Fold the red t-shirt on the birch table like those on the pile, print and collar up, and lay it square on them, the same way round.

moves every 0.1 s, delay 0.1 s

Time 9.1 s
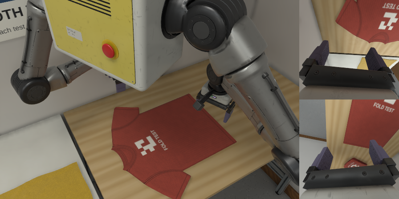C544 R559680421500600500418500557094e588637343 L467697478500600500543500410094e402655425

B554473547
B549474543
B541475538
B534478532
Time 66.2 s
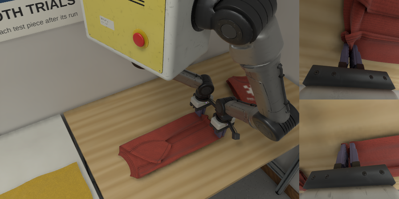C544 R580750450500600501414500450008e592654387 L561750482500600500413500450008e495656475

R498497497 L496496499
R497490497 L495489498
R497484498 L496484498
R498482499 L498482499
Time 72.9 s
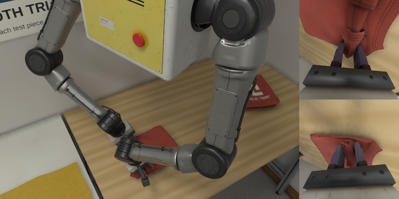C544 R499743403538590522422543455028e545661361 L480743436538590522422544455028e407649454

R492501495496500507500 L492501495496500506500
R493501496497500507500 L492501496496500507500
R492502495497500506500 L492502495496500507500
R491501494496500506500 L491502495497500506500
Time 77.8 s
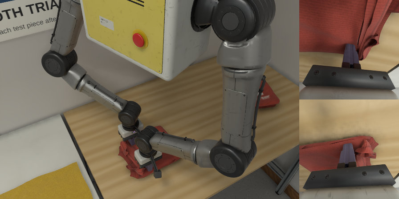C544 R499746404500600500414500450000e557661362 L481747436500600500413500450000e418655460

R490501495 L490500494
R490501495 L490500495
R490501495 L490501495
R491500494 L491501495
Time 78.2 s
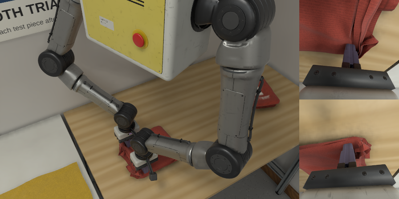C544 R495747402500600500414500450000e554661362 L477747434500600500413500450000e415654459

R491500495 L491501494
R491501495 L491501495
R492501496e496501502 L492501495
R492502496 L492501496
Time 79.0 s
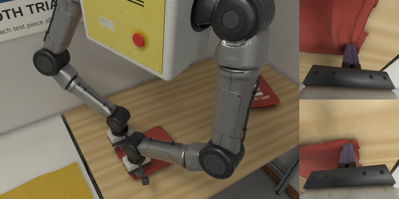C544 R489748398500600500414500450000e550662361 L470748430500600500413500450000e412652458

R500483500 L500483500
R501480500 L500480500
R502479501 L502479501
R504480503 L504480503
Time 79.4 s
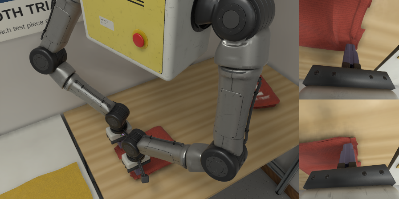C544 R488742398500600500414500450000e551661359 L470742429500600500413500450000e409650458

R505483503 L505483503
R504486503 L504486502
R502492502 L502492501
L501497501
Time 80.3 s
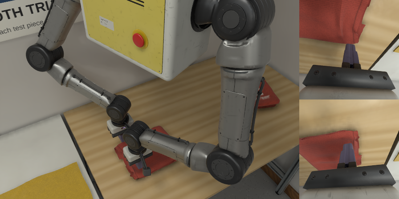C544 R490734399500600500414500450000e554660356 L472734431500600500413500450000e406648460

R514498507500500500540e513500504 L513498507500500500540
R520498511500500500540 L520498511500500500540
R522498512500500500540 L522498513500500500540
R525498513500500500536 L525498514500500500538
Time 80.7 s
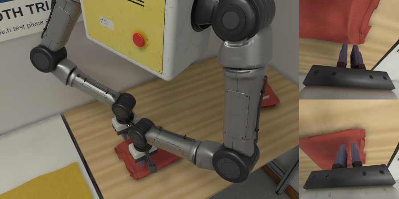C544 R496733402500600500414500450018e558660358 L478733434500600500413500450016e409650460

R528499514 L527499515
R530500516 L530500516
R531501516 L530500518
R532502517 L532501517
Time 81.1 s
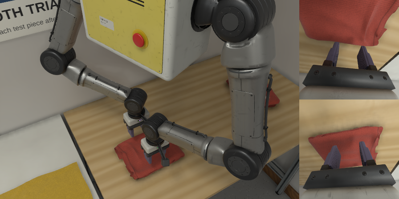C544 R508732408500600500414500450050e566659359 L489733440500600500413500450050e416654463

R534504517e523497509 L533504518
R532506517e522497510 L532506517
R529507515 L528508516
R522509512 L522509513
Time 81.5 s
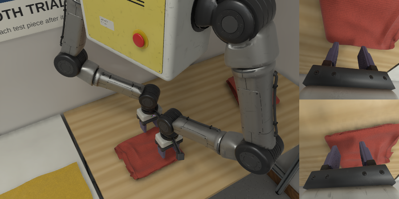C544 R521734416500600500414500450050e575658363 L502734448500600500413500450050e426659465

R518511509 L517511510
R513514507 L513514507
R509515505 L509515506
R504511503 L505510502
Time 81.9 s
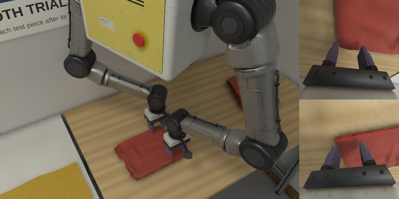C544 R528739419500600500414500450050e578658365 L509739452500600500413500450050e434661467

hold
hold
hold
R500502500 L500502500
R500505500 L499505500
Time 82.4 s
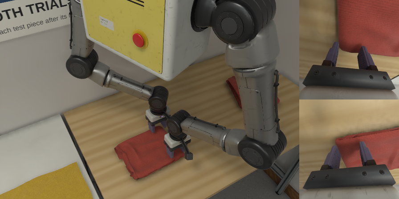C544 R528741420500600500414500450050e578658366 L510741452500600500413500450050e436662467

R500507500 L499507500
R500508499 L500509500
R500510499 L500510500
R499511500 L500510499
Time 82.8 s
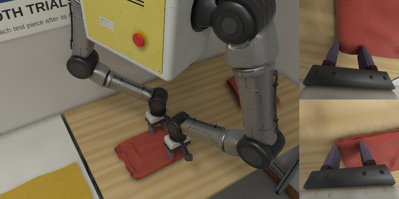C544 R528744420500600500414500450050e577658367 L509744452500600500413500450050e437662467

R499510500 L499510499
R499509500 L500510500
R501508500 L500509500
R500506500 L500506500
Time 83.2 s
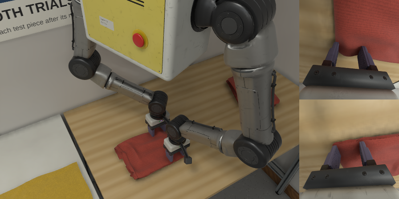C544 R528748420500600500414500450050e575659368 L509748452500600500413500450050e439662466

R500504500 L500504500
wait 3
R499502500500500500495 L498502500500500500494
R499502499500500500490 L498502500500500500490
R498502499500500500490 L497502500500500500490
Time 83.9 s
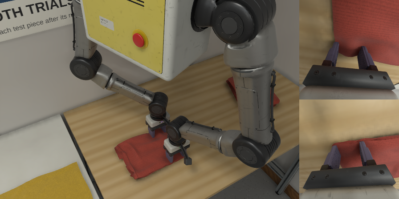C544 R528749420500600500414500450050e575659369 L510749452500600500413500450050e440662466

R498503498500500500490 L497502499501500500490
R497503498 L496502499
R498502498500500500490 L497502499500499500490
R498502498 L497502500
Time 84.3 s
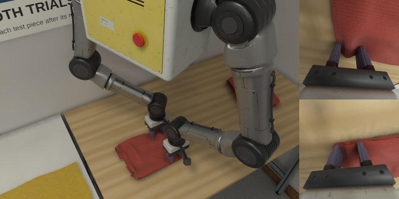C544 R527749419500600500414500450036e574659368 L509749452500600500413500450036e439662466

R498502498499500500497 L497502500500500500496
R497502498 L497502499
R497503498500500500496 L497502499501500500495
hold
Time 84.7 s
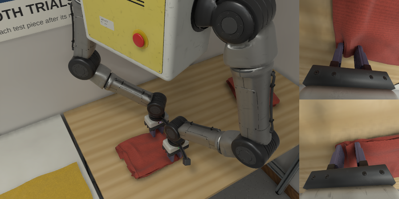C544 R527749419500600500414500450026e574660368 L508749451500600500413500450026e439662466

R497502498500500500495 L497502499500500500495
R497502498
R497503498499500501496 L496502499500500501496
R497502497
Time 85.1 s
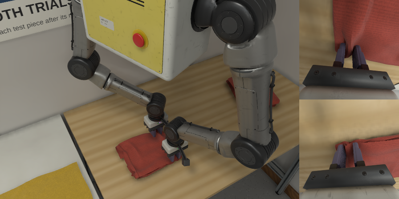C544 R526749419500600501414501450018e573660368 L508749451500600500414500450019e438662465

R497502498499500500491 L496502499501500500490
R497503497500500500491 L496502499500500500490
R497502497500500500494 L496503499500500500494
R498502497500500500494 L497503500500500501494
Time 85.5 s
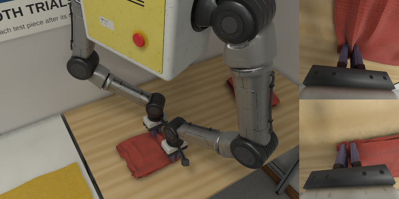C544 R526749419500600501414500450009e573660368 L507749451500600500414500450009e437662465

hold
hold
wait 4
R499500498 L498501500
R498498498 L498498500
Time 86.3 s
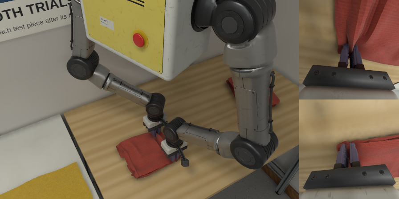C544 R525749418500600501414501450008e573660368 L507749450500600500414500450008e437662465

R498495498 L498496500
R499494499 L498494500
R500493499 L498493500
R499493499 L498493500
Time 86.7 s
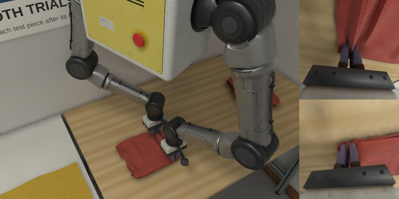C544 R525747418500600501414500450008e573659367 L506747450500600500414500450008e436662465

R497494498 L497494499
R496496498 L496495497
R495497497 L495497497
R495497497e500500501 L495498498
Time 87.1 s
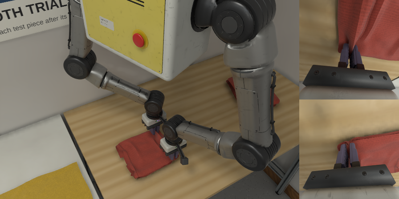C544 R524745417500600501414500450008e574659366 L505745450500600500414500450008e434661465

L497499499
hold
hold
hold
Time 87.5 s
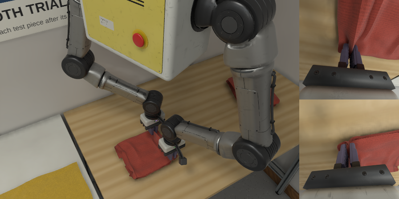C544 R523744417500600500414500450008e574659366 L504744449500600500414500450008e433661465

R500495500 L500495500501500499500
R500490500500500499500 L500489500501500498500
R500486500501500498500 L500485500
R500484500 L500484501501500499500
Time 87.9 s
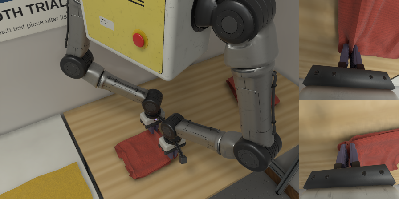C544 R523741417501600501414501450008e574659365 L504741449501600501414502450008e432660465

R501482500501500498500 L501482501501500498500
R501480501 L501481500501500498500
R501479501501500498500 L501479501501500498500
R501478501 L501478501
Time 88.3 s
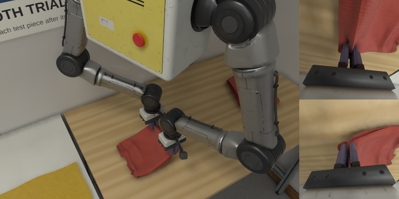C544 R523733417503600502414504450008e576658363 L504734449504600502414504450008e428659466

R502477500501500498500 L502476501501500499500
R502475501 L502475501501500498500
R503475501501500498500 L503475501501500498500
R504474502501500498500e507497500 L503475502
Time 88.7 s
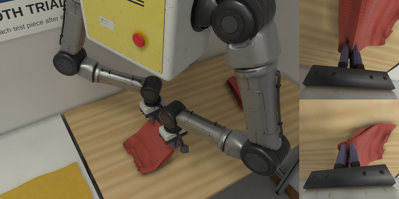C544 R524723417505600503414506450008e578656361 L505723450506600503414507450008e425658467

R506474503501501498500 L505474503501500499500
R507474504501500498500 L507474504501500498500
R507474504500500498500 L508474505501500498500
R508474505501500498500 L508474505501500498500
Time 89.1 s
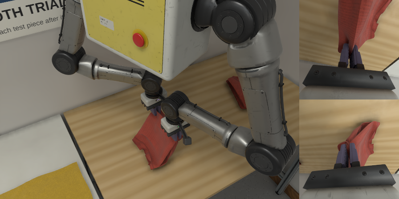C544 R526713418508600505414509450008e581655360 L507713451508600504414509450008e424658468

R509475505501500498500 L508475505
R509476504501500498500 L508476504501500499500
R508478504 L508477504502500498500
R508479505501500498500 L508478505
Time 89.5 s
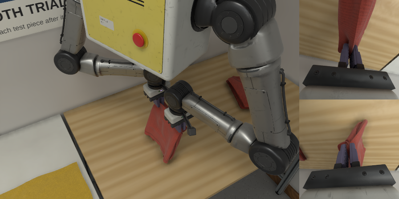C544 R529702420510599506414512450008e583654360 L510702453510599506414512450008e426658469

R507480505501500498500 L508480505501500498500
R507481504501500498500 L508481505
R507483504501500498500 L507483504501500498500
R507485504501500498500 L508485503
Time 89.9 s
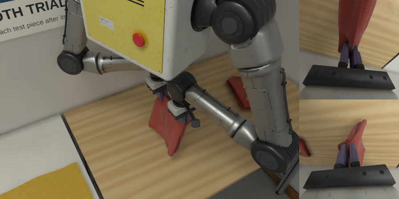C544 R532694422512599508414514450008e584654361 L514694455512599507415514450008e428659469

R507487504501500498500e505500506 L507487503501500498500
R506489503e505500506 L506488503501500498500
R504493502500500499500e503500503 L503493502
Re500500501
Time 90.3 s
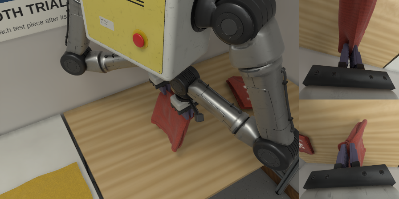C544 R535689424514599509415517450008e586654363 L516689456515598509415517450008e431660470

hold
hold
hold
hold
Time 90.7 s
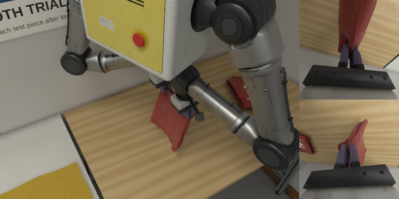C544 R535689424515599509415517450008e586654363 L516689456515598509415517450008e431660470

hold
hold
hold
hold
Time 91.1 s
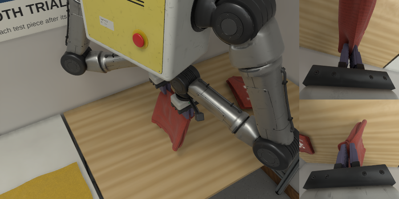C544 R535689424515599509415517450008e586654363 L516689456515598509415517450008e431660470

hold
hold
hold
hold
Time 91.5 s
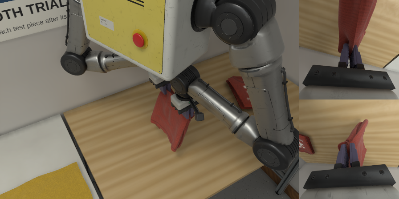C544 R535689424515599509415517450008e586654363 L516689456515598509415517450008e431660470

B502499501
B508497502
B517494505
R501499501 B528490508
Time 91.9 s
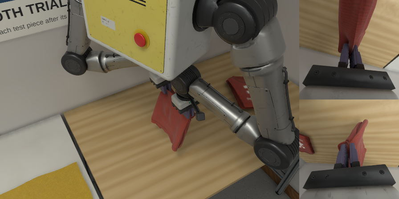C544 R536689425514599508415517450008e588654364 L517689457515599509415517450008e432660470

B537486511
B546483513
B553480516
R501500501 B559477517
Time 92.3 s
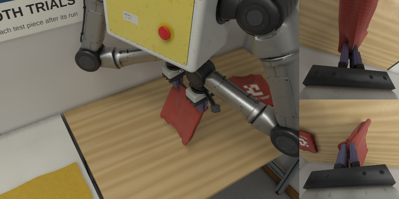C544 R551689434514599509417517447008e602654374 L531689466515598509417517447008e444660476

B562475518
B565473519
B566471520
B565471520
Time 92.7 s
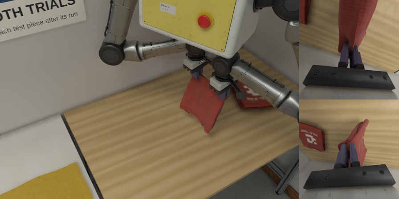C544 R575689450514599510420517443008e628654392 L553689481514598510420517443008e465660486

B563471519
B559471518
B554473517
B548475515
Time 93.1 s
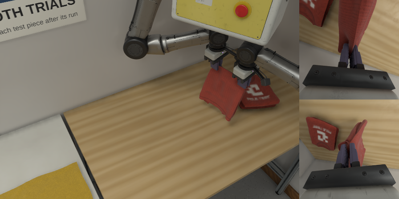C544 R599689466513599511423517439008e655654412 L576689496514598511423517439008e487660496

B540478513
L499500499 B532483510
B523488508
B514492504
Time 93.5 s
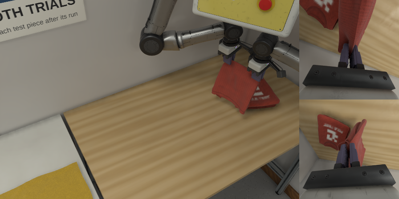C544 R614689477513599511425517436008e674654425 L590689506513598511425517436008e502660503

hold
hold
hold
hold
